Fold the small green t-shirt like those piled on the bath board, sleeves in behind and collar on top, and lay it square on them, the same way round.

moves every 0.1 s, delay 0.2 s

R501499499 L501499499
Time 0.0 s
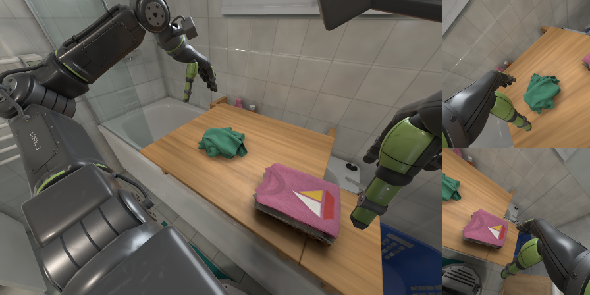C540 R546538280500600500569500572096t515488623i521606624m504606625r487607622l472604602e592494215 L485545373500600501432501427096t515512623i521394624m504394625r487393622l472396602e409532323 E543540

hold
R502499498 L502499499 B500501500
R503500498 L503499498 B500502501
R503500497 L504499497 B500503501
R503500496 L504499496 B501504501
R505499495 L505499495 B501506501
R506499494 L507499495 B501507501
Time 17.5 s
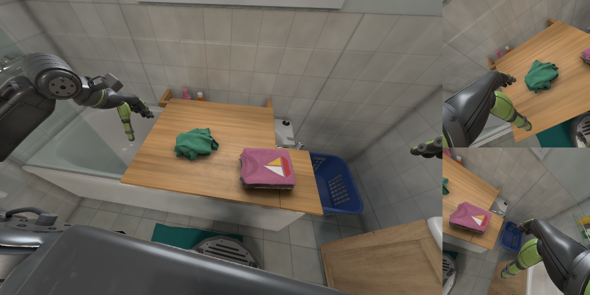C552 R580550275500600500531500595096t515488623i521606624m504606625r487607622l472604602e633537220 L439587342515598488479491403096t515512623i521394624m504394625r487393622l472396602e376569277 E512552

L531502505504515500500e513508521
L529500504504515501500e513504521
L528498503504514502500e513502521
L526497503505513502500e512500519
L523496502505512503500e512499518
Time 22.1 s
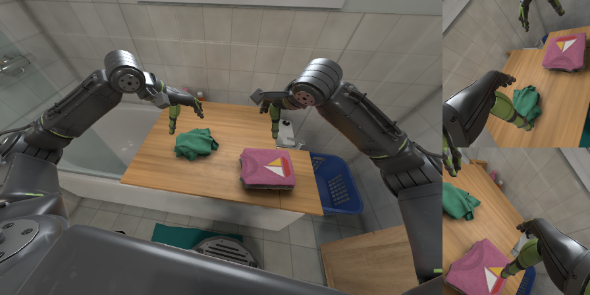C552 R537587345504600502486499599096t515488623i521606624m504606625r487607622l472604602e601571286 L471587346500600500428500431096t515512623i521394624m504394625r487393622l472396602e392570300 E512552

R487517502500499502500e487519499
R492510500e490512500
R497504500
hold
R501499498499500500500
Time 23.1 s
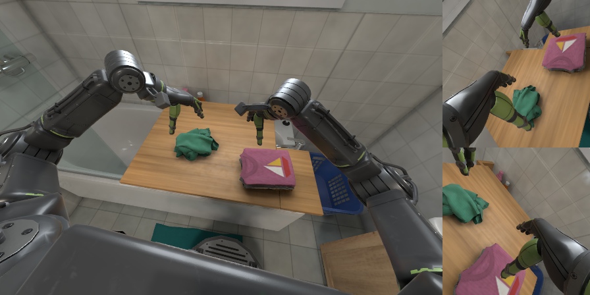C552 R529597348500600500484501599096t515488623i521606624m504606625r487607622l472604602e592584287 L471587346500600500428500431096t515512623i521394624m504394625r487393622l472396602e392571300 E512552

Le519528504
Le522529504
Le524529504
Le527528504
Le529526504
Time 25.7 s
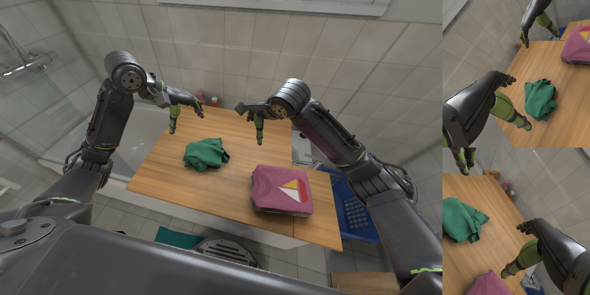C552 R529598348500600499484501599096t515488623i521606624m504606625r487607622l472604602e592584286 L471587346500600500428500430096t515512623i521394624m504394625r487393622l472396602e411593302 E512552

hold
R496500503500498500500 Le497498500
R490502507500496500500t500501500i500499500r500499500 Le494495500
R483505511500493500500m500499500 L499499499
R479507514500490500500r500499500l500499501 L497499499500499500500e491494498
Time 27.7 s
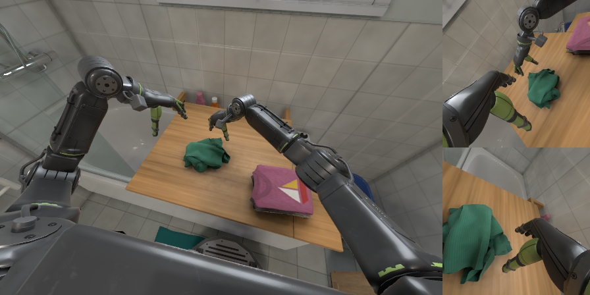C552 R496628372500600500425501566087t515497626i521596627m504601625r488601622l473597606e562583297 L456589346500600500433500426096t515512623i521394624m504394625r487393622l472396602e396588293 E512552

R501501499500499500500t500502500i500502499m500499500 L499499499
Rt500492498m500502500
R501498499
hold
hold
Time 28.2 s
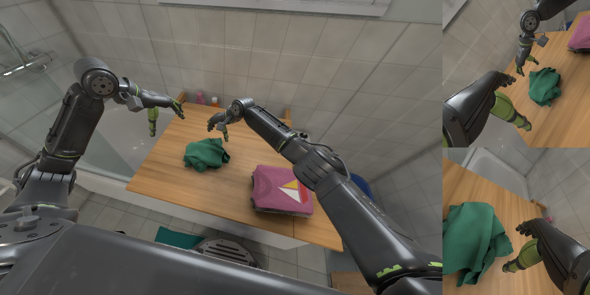C552 R495631373500600500423500564088t515497625i521600626m504599625r488601622l473597606e560582297 L455589347500600500433500426096t515512623i521394624m504394625r487393622l472396602e394588291 E512552

hold
R501498498
L502498498
R502498498
hold
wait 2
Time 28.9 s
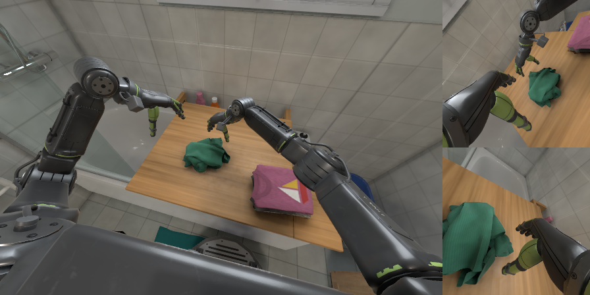C552 R496630373500600500423500564091t515494624i521600626m504600625r488601622l473597606e560582297 L455589346500600500433500426096t515512623i521394624m504394625r487393622l472396602e394588291 E512552

R500501499
R500504498e498498501
R500508498e499498501
R501510498e499499501
R501514498e498500500
R500515498e497499500
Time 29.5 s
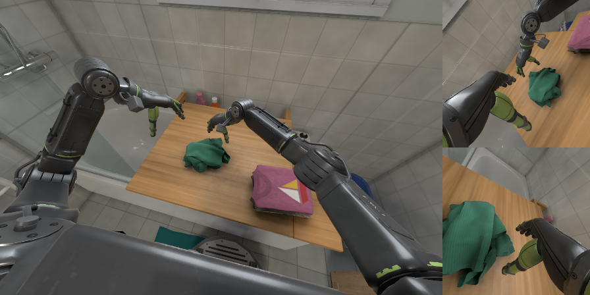C552 R495633373500600500423500564091t515494624i521600626m504600625r488601622l473597606e560582297 L455589346500600500433500426096t515512623i521394624m504394625r487393622l472396602e394588291 E512552

R500516497e496499500
R500515497e496500500
R501514498e495501500
R501512498e494501500
R500508498e495500500
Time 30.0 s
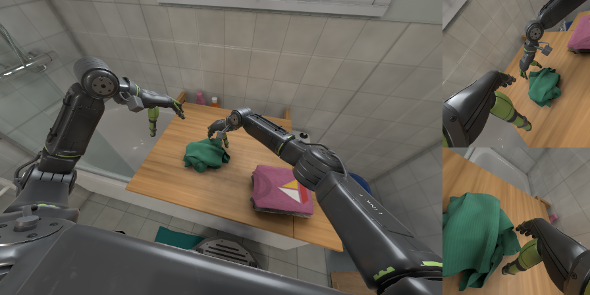C552 R495641372500600500423500564091t515494624i521600626m504600625r488601622l473597606e560582297 L455589346500600500433500426096t515512623i521394624m504394625r487393622l472396602e394588291 E512552

R500506498e496500500
hold
hold
hold
hold
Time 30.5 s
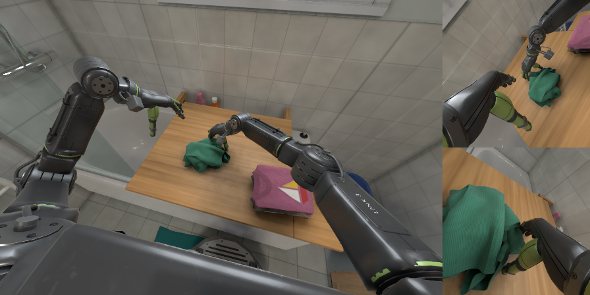C552 R495646372500600500423500564091t515494624i521600626m504600625r488601622l473597606e558582297 L455589346500600500433500426096t515512623i521394624m504394625r487393622l472396602e394588291 E512552

Rt500512500i500489500m500488500r500488500l500489503
Rl500488503
Rt500511500i500490500m500488500r500489500l500487502
Rt500511500i500490500m500488500r500488500l499493499
Rt500511500i500490500m500489500r500488500
Ri500490500m500495500r500495500
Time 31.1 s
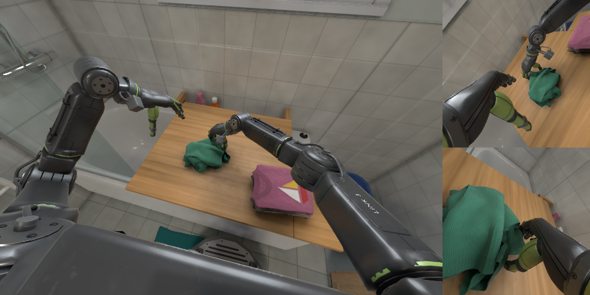C552 R495646372500600500423500564067t515506624i521589626m504587625r488589622l474582611e558582297 L455589346500600500433500426096t515512623i521394624m504394625r487393622l472396602e394588291 E512552

Rt500503500i500496500m500496500r500496500
Rt500499500i500500499m500499500r500496500l500498500
Rt500506499i500496499m500496499r500493500l500495500
Rt500502500i500498500m500499500r500499500l500501500
Rt500509499i500495500m500497500r500496500l500497500
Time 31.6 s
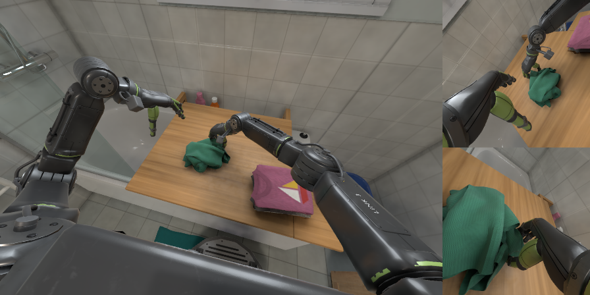C552 R495646372500600500423500564049t515515625i521579626m504578625r488578622l472579609e558582297 L455589346500600500433500426096t515512623i521394624m504394625r487393622l472396602e394588291 E512552

Rt500503500m500496500r500495500l500494500
Rt500504500i500495500m500495500l500494500
Rt500503500i500495500m500495500r500495500l500495500
Rm500496500r500495500l500495500
Rt500503500i500495500m500495500r500495500l500495500
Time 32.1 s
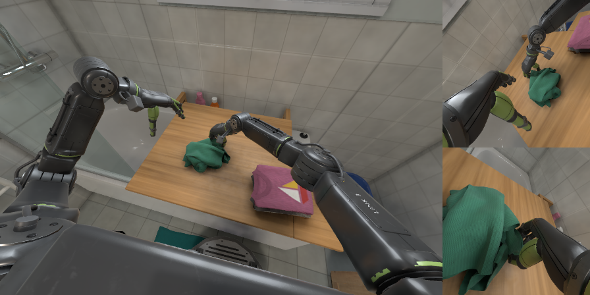C552 R495646372500600500423500564036t515522624i521573625m504572625r488570622l472572609e558582297 L455589346500600500433500426096t515512623i521394624m504394625r487393622l472396602e394588291 E512552

Rt500503500i500495500m500495500r500495500l500495500
Rt500503500m500496500r500494500l500495500
Rt499504500i500495500m500495500r500494500l500495500
Ri500495500m500495500r500494500l500495500
Rt500504500i500495500r500494500l500495500
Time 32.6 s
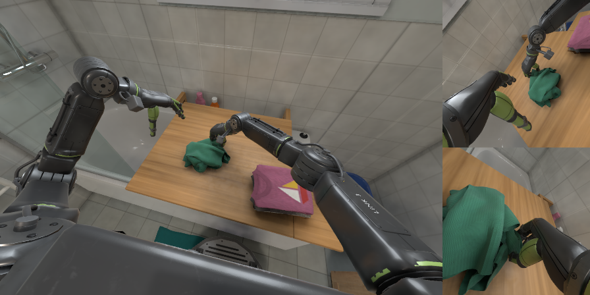C552 R495646372500600500423500564025t516526624i521566625m504566625r488562622l472564609e558582297 L455589346500600500433500426096t515512623i521394624m504394625r487393622l472396602e394588291 E512552

Rt500504500i500495500m500495500r500494500l500495500
Rt500504500i500495500m500495500r500494500l500495500
Rt500505500i500494500m500495500r500494500l501495500
Rt500505500i500494500m500495500r500494500l501495500
Rt500505500i500494500m500495500r500494499l500495500
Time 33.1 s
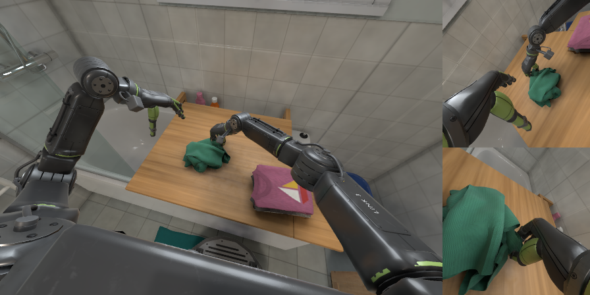C552 R495646372500600500423500564013t515531624i521559626m504558625r488553622l472557609e558582297 L455589346500600500433500426096t515512623i521394624m504394625r487393622l472396602e394588291 E512552

Rt500506500i500493500m500495500l500495500
Rt500506500i500493499m500495500l500496500
Rt500508499i500492498m500494499
Rt500504499m500494499
Rt501516495i499490496m500496497
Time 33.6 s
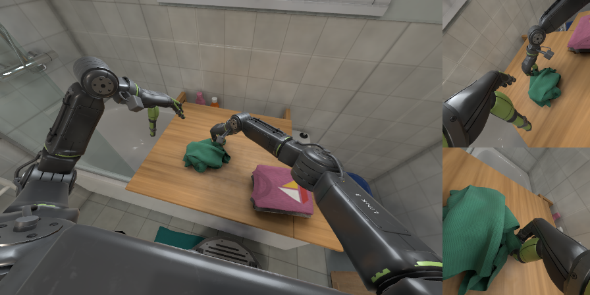C552 R495646372500600500423500564005t515534626i521554627m504553626r488547621l472550609e558582297 L455589346500600500433500426096t515512623i521394624m504394625r487393622l472396602e394588291 E512552

Rt503531488i498483493m501492495
Rt505543479i497477489m501489493
Rt505542478i497475488
hold
Ri496475488
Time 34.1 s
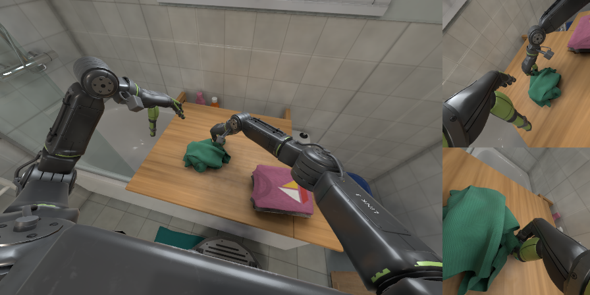C552 R495646372500600500423500564001t515536625i522553626m503552626r488547621l472549609e558582297 L455589346500600500433500426096t515512623i521394624m504394625r487393622l472396602e394588291 E512552

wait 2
R501494498
R502488497501501501500
R502481497
R503476496501501501500
R502470496501501502500
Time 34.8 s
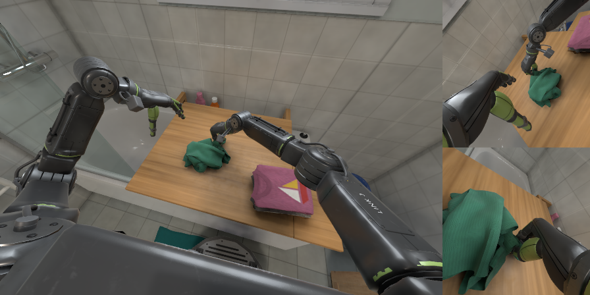C552 R496642372499600501424499565001t515537625i522553626m503552626r488547621l472549609e562580298 L455589346500600500433500426096t515512623i521394624m504394625r487393622l472396602e394588291 E512552

R504467496502502502500
R503466495502502502500
R503466494502502503500e516486502
R503466494502501503500e516485501
R504466495503501503500e515486501
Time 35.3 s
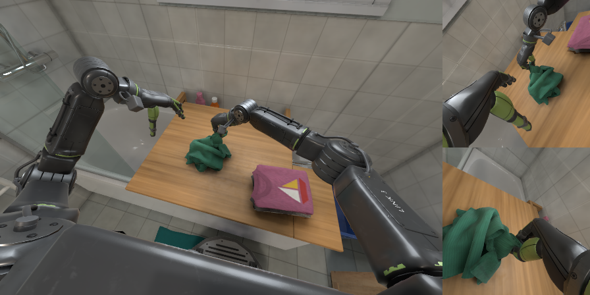C552 R496627370496600504426494567001t515537625i522553626m503552626r488547621l472549609e570576298 L455589346500600500433500426096t515512623i521394624m504394625r487393622l472396602e394588291 E512552

R503466495503502503500
R503466494503502503500
R503467493502502503500
R503466494503502504500
R503466494503501504500t505540479
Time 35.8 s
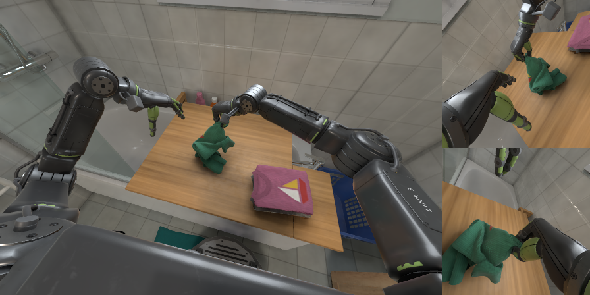C552 R498608367491599510429486569001t515537625i522553627m503552626r488547621l472549609e580568298 L455589346500600500433500426096t515512623i521394624m504394625r487393622l472396602e394588291 E512552

R503467493503501503500
R503467493503502503500
R503466493503502503500e509485499
R503469494502502503500
R502474494502501503500
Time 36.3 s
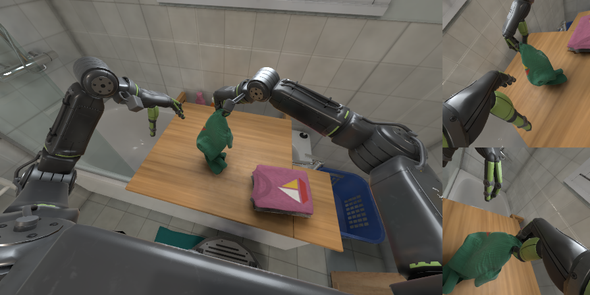C552 R499590365485598516432478570001t515537625i522553627m503552626r488547621l472549609e586561297 L455589346500600500433500426096t515512623i521394624m504394625r487393622l472396602e394588291 E512552

R502480495502501502500
R502486497
R501492498
R500497498500500501500
hold
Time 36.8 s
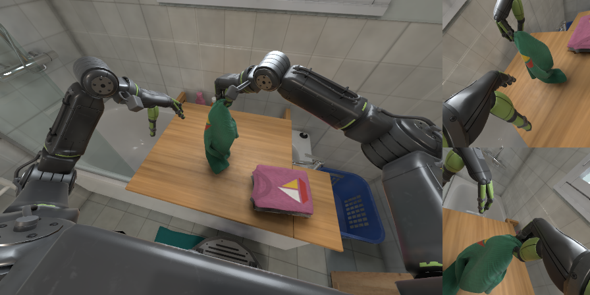C552 R499581363483597519434474571001t515537625i522553627m503552626r488547621l472549609e588558297 L455589346500600500433500426096t515512623i521394624m504394625r487393622l472396602e394588291 E512552

hold
hold
hold
hold
hold
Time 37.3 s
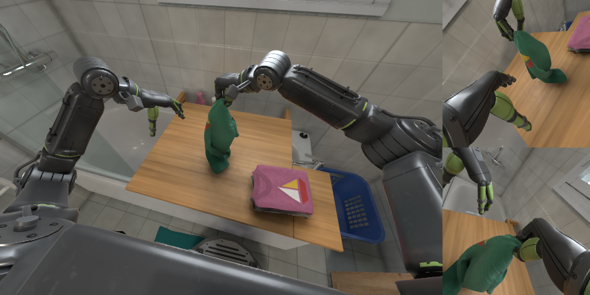C552 R499581363482597519434474571001t515537625i522553627m503552626r488547621l472549609e588558297 L455589346500600500433500426096t515512623i521394624m504394625r487393622l472396602e394588291 E512552

hold
hold
hold
hold
hold
